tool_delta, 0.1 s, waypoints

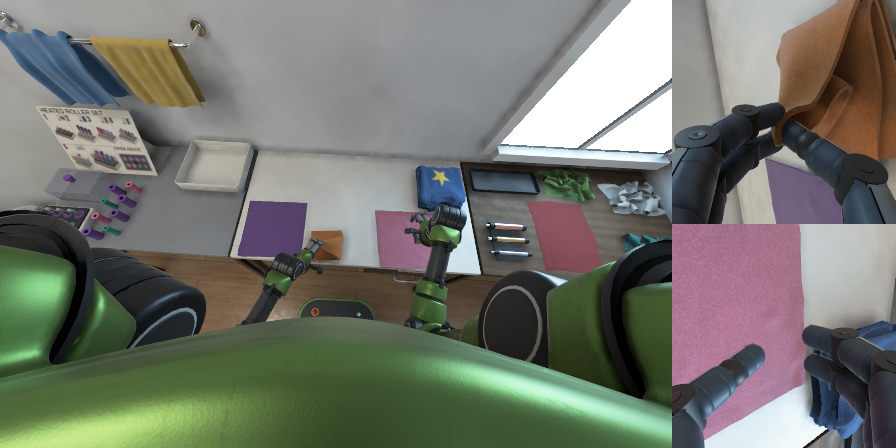R 312 813 353, -6 81 59, 4 -59 81, 26, tips 0 -22 146, 12 21 147, -12 21 147. L -72 862 290, 43 54 72, -27 84 -46, 0, tips 0 3 145, 12 -8 147, -12 -7 147. Base. Head 3 66. Camera 1730, 0 91 41, 100 0 0

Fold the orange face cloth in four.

R499500500500500500499i500500500m500500500 L499503500498501501500t500475485i500522489m500522489 B500500500
